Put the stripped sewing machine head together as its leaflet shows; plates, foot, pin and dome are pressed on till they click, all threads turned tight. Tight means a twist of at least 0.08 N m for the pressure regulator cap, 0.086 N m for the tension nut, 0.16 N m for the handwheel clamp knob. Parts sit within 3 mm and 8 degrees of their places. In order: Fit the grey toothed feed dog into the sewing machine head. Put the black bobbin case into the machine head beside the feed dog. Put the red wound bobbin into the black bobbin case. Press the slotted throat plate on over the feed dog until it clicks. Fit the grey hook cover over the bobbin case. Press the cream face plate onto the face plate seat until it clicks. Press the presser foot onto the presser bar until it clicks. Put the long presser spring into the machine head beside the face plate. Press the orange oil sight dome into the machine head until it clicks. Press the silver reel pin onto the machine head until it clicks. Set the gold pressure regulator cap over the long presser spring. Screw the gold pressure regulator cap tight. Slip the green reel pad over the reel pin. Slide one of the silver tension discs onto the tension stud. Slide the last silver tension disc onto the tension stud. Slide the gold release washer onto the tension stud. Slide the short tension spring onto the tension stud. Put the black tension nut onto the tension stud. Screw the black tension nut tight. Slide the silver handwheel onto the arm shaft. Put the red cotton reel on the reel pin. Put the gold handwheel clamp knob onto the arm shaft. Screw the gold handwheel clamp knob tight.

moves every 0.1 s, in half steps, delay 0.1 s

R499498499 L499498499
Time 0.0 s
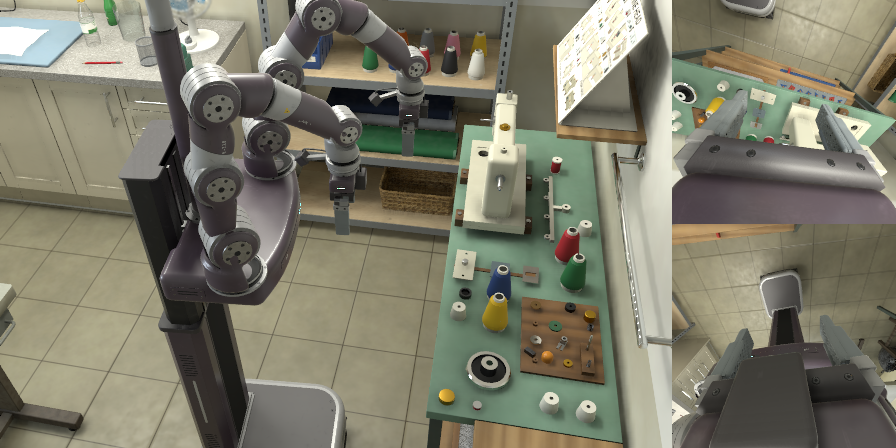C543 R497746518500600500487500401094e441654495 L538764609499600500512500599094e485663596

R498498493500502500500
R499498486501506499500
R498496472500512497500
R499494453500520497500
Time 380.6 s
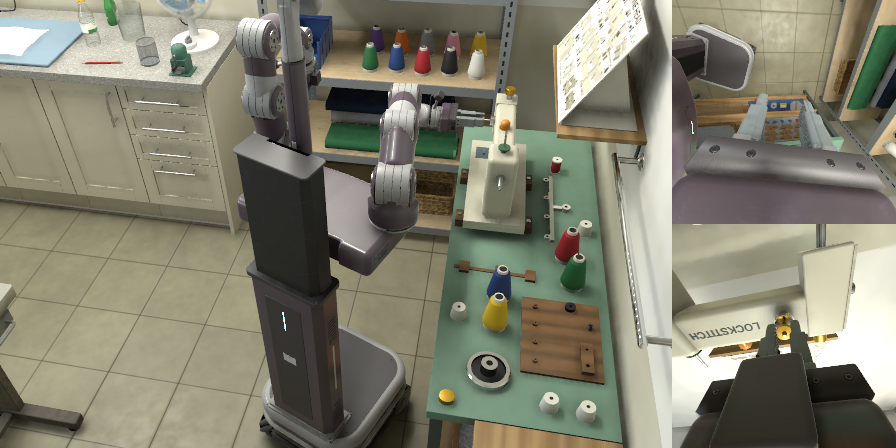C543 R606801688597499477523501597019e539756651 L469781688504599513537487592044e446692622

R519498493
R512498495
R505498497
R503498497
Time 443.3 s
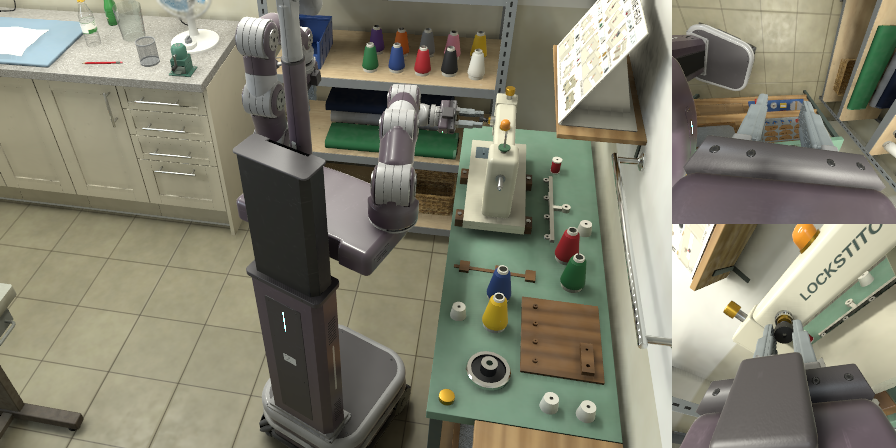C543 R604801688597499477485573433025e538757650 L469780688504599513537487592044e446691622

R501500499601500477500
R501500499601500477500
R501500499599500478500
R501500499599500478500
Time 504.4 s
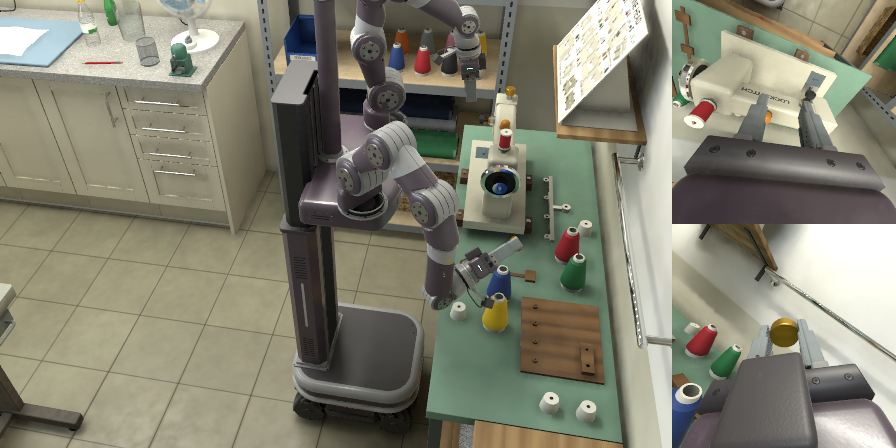C543 R600794546585462537495426433037e545748531 L589768671514599501506498600043e518680668

R496500553472484483500
R496500553472484483500
R495502551474484485500
R495504551472484483500
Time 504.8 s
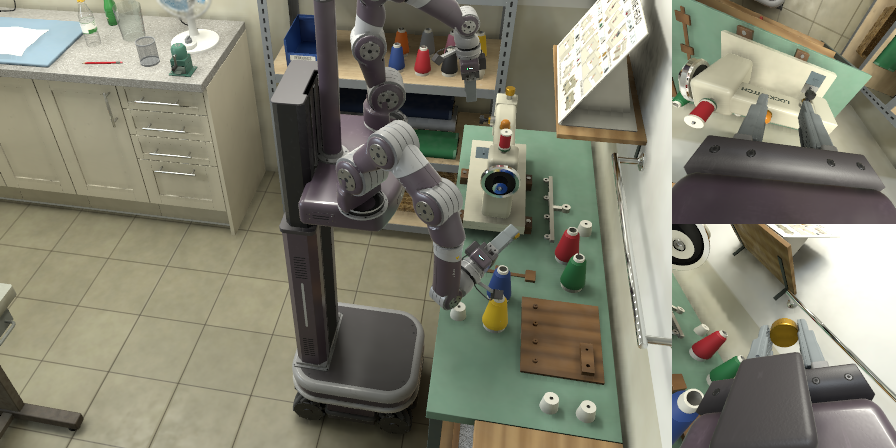C543 R599795559573462556492413451037e548750534 L589768672514599501506498600043e518680668

R493506550472484483500
R493506550473482482500e518498510
R493506550473482482500
R493508550473484482500
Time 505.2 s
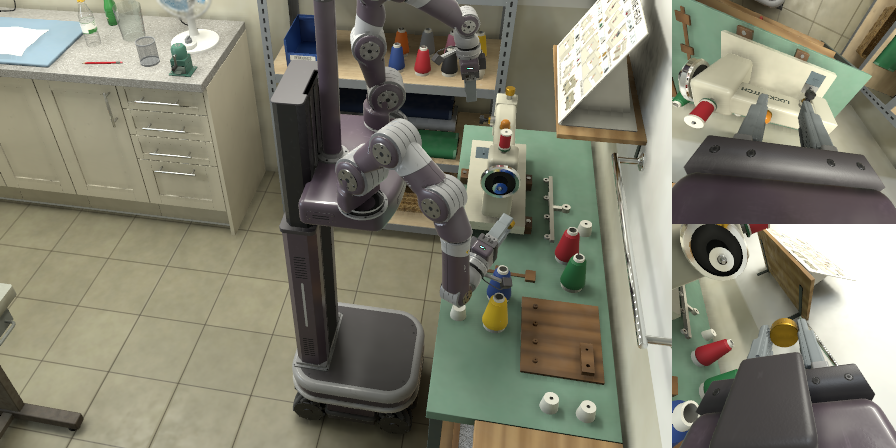C543 R598796568562465571485407467037e551750537 L589768672514599501506498600043e518680668

R492510549473484482500
R492512549473484482500
R492512549473484482500
R493512547474482485500
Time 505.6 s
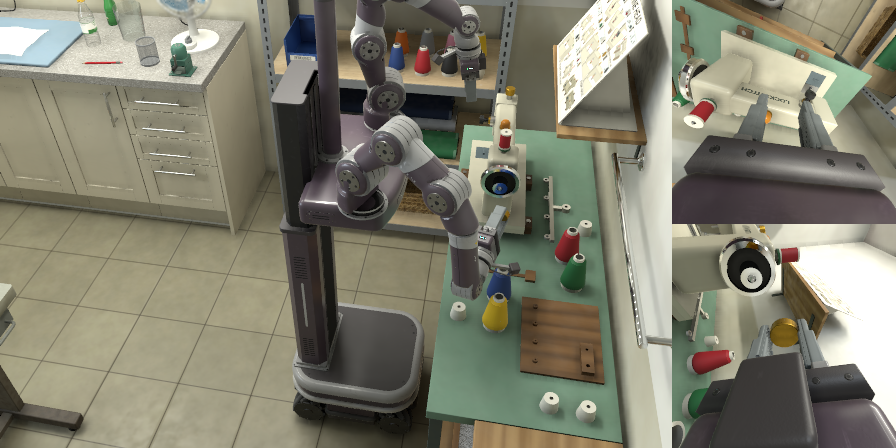C543 R597800580546474585474405485037e554749542 L589768672514599501506498600043e518680668

R491512546475482483500
R491514546473482482500
R491516546473484482500
R493514542475484483500
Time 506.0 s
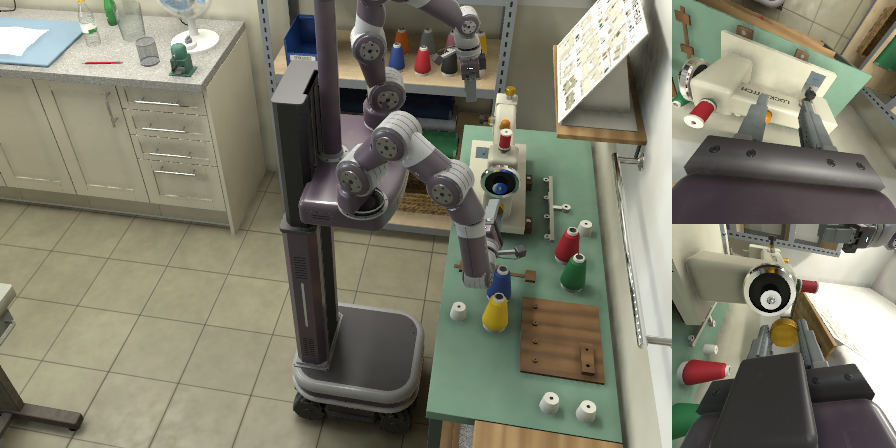C543 R596803589533485593464407498037e556747546 L589768672514599501506498600043e518680668

R492512536479486484500
R495508527484490488500
R494506519488492492500
R495504512494494495500
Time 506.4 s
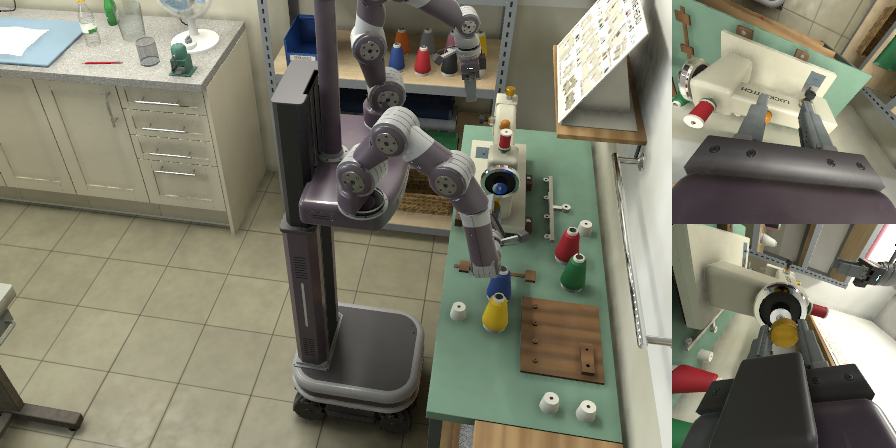C543 R595805596524496597454412508037e557744551 L589768672514599501506498600043e518680668

R498500506497498497500
hold
R499498501
hold
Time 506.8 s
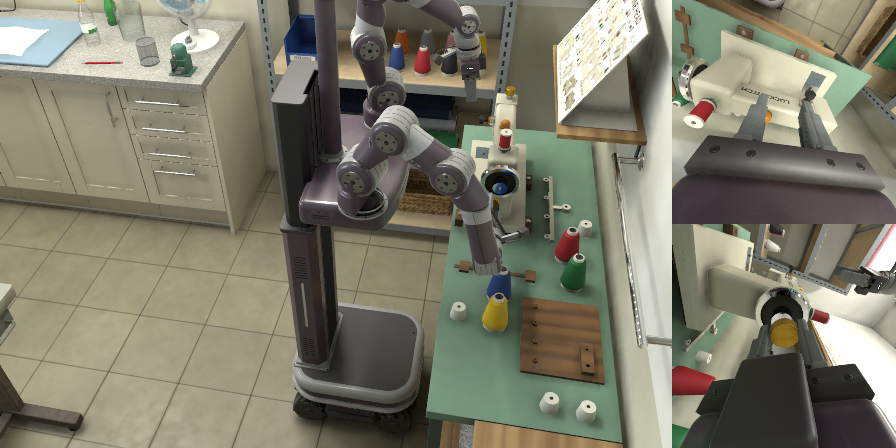C543 R594806597522498598452413509037e558744552 L589768672514599501506498600043e518680668

hold
hold
hold
R497498500
R496498499
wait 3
R505498507
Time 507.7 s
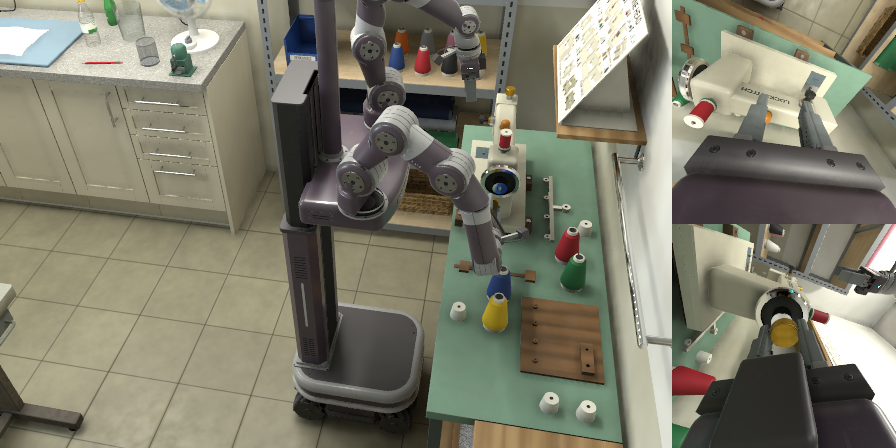C543 R594806597522498598452412509037e557744552 L589768672514599501506498600043e518680668

R511498515499498499500
R520496526
R526494534
R523494531
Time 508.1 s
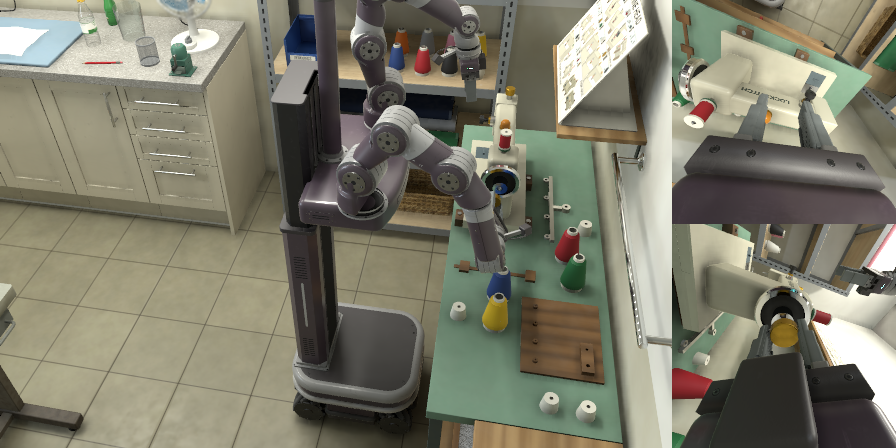C543 R598806601521499598452413509037e560744556 L589768672514599501506498600043e518680668

R517496523
R508498515
R502498510
R499498504
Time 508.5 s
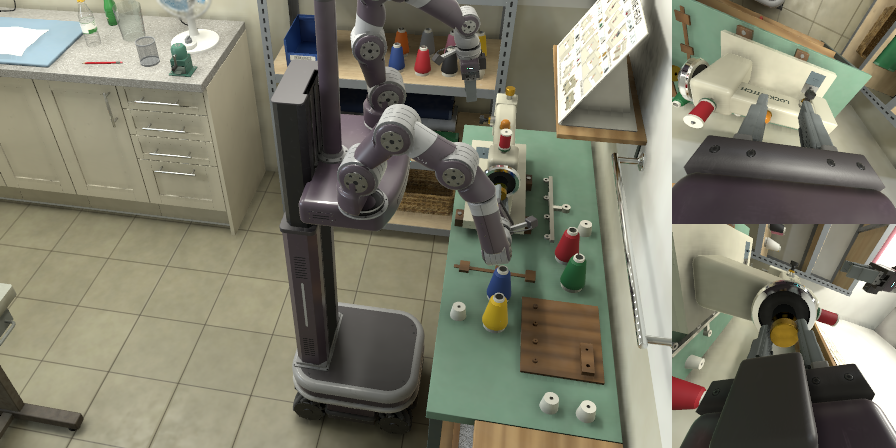C543 R601805606521499598452413509037e561744558 L589768672514599501506498600043e518680668

R499498501
hold
hold
R499498504
R499498507
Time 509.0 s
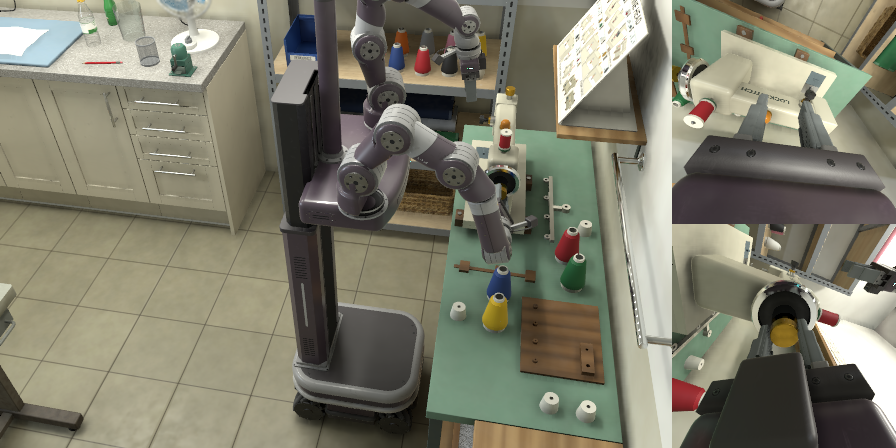C543 R601805606521499598452413509037e561744558 L589768672514599501506498600043e518680668

R499498507
R500498506
R499498504
hold
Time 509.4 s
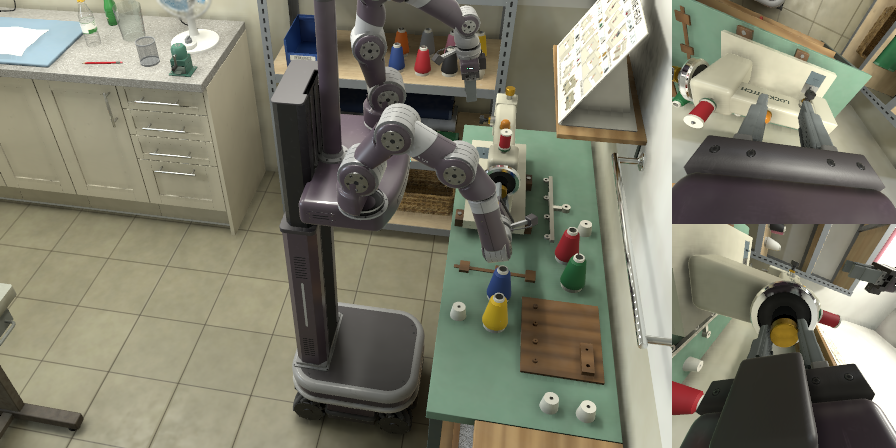C543 R602805608521499598452413509037e562744559 L589768672514599501506498600043e518680668

hold
R499498504
R499498507
R500498506
hold
